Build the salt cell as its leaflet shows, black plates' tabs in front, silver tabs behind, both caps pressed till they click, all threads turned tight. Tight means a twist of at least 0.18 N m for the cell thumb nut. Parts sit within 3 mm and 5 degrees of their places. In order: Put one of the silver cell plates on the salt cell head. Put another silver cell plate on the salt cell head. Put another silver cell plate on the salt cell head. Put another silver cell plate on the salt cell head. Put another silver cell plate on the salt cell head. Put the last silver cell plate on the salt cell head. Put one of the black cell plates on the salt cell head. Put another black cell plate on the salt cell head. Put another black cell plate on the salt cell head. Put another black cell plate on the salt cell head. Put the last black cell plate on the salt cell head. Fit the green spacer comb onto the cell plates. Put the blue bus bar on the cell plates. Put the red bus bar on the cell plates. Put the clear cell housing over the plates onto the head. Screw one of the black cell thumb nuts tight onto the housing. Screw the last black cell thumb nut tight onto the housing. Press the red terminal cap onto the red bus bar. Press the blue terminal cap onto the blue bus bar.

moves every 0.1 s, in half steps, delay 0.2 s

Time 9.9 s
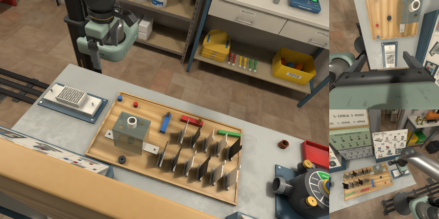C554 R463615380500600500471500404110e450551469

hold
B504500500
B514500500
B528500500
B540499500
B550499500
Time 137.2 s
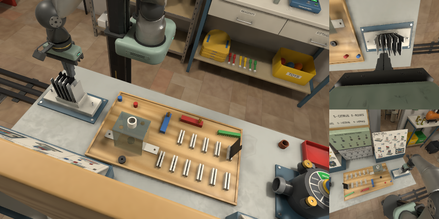C554 R427649386502600500405502531001e485542435

R500510500
R500512500
R500510500
R500510500
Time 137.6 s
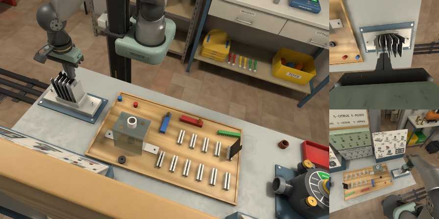C554 R427651386502600500405502531001e485542433

R500508500
R500504500
hold
hold
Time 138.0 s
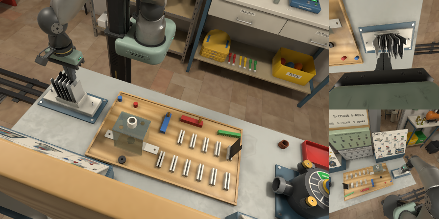C554 R427653386502600500405502531001e484543432

R500500500500500500510
R500500500500500500507
hold
hold
R500494500
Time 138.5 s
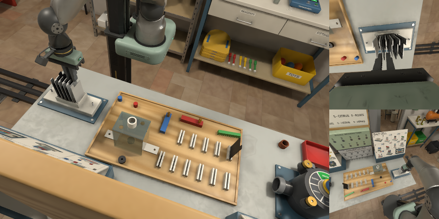C554 R427653386502600499405502531009e484543432

R498482502
R498466502
R498454500
R513448494500492500500
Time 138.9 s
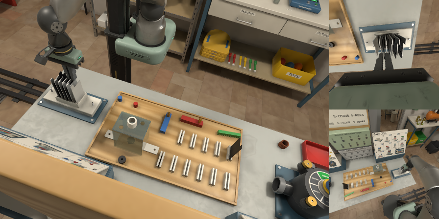C554 R427652386502600499405502531005e485543433

R536448485500478500500
R564458477500462500500
R587478468500450500500
R600494464502442500500
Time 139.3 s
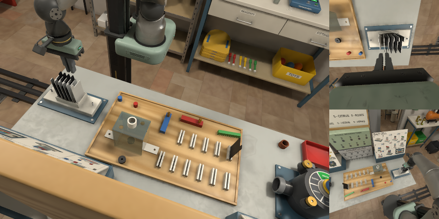C554 R430641385502600499403502523005e487539439

R602500462502440500500
R601502460500440500500
R600504462500442500500
R602506462500442500500
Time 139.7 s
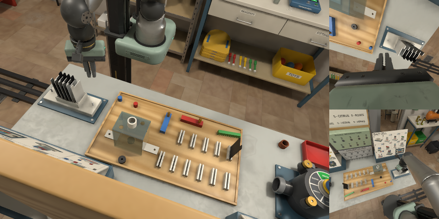C554 R451638377502600501402502481005e493537444

R602504462498440500500
R603504460498440500500
R603504460500440500500
R600504462500440500500
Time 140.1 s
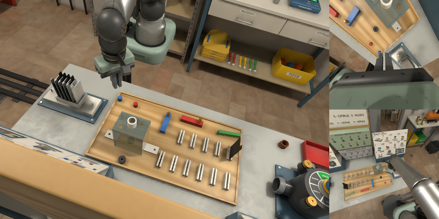C554 R474639368501600501421501439005e498537443

R600502462500440500500
R602504464500442500500
R602504462500442498500
R600504462498440498500
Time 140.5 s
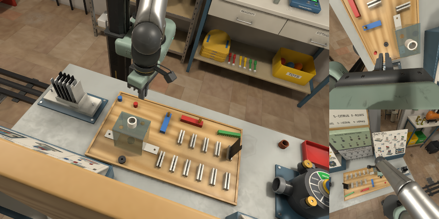C554 R496639360500600501457501410005e503539439

R600504462498440500500
R602504462498440500500
R602504462500440500500
R600504462500442500500
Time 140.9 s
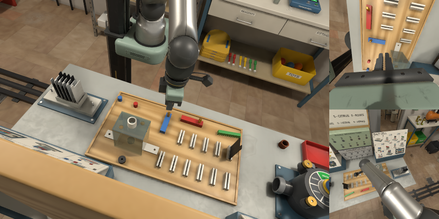C554 R519640351500600501502501400005e509543432

R603504460498442498500
R602504462498440498500
R600504462498440500500
R600504462498442500500
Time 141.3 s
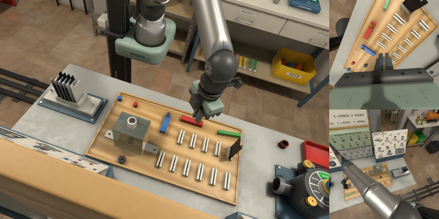C554 R542641342500600501546501411005e516551423

R600504462500442500500
R598510463500442498500
R590516466498448498500
R570522474498460500500
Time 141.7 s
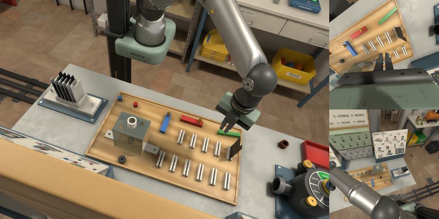C554 R564642334499600500581501441005e525564412

R545530482500474500500
R521528491500486498500
R506514497
R500504500
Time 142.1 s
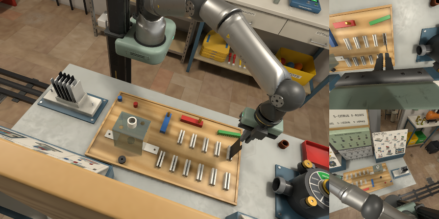C554 R580647328499600500595501470005e534579405

R500502500
hold
hold
R500508500500500500516
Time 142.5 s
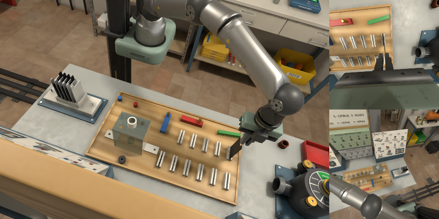C554 R581649327500600500596500472005e534580404

R500518500
R498526500
R498530500
R500532500
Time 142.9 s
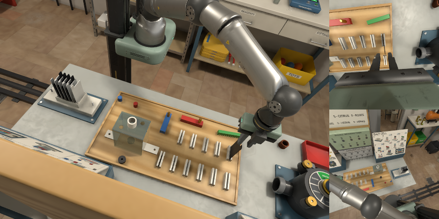C554 R581651327500600500596500472021e534580404

R500530500
R500526500
R500518500
R500510500
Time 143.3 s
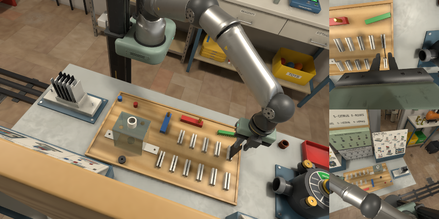C554 R581658327500600500596500472021e534582403

hold
hold
hold
R500498500500500500478
hold
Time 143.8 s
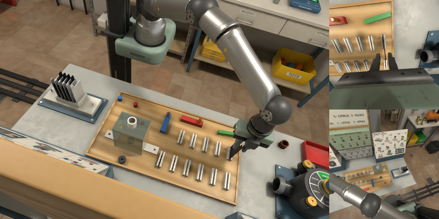C554 R581660327500600500596500472021e534583403

R500500500
hold
R500494500
R500482500
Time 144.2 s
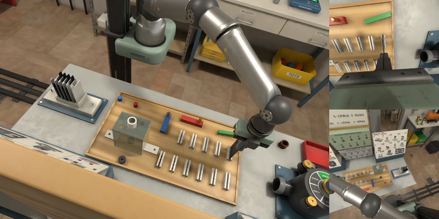C554 R581660327500600500596500472001e534583403

R500468500
R500460500
R489452505500508500500
R468446512500520500500
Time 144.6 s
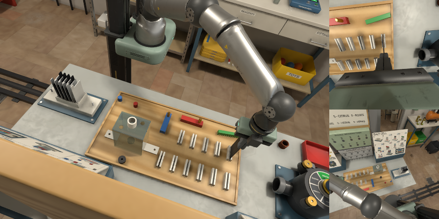C554 R581655327500600500596500472001e534581403

R442448522500534500500
R419458531500548500500
R406468535502556502500
R400476536502558502500
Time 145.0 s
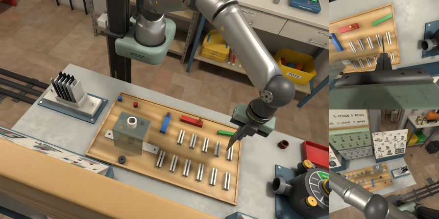C554 R572644331500600500589500454001e530571408

R402480539500560500500
R400480538500560500500
R400480538502560500500
R400480536502560500500
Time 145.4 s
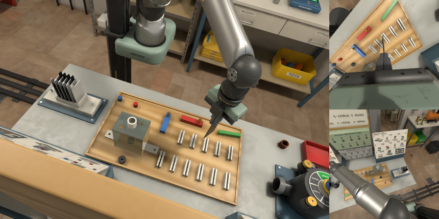C554 R550639339500600500559500419001e519555419

R400478538502560500500
R400480538502558500500
R402482537502558500500
R402480537502560502500
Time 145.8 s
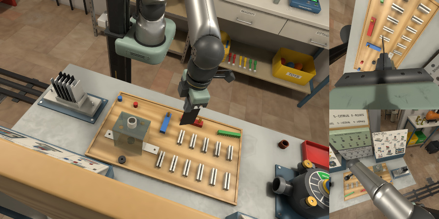C554 R527634348500600500516500401001e511545430

R402480539502560500500
R402480539502558500500
R400480536502558500500
R402480537502560500500
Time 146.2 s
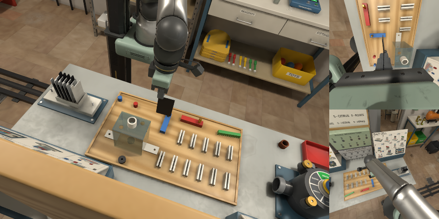C554 R505630357501600501470501405001e505539439

R400480536502560500500
R400480538500560500500
R400480538500560500500
R402480539502558500500
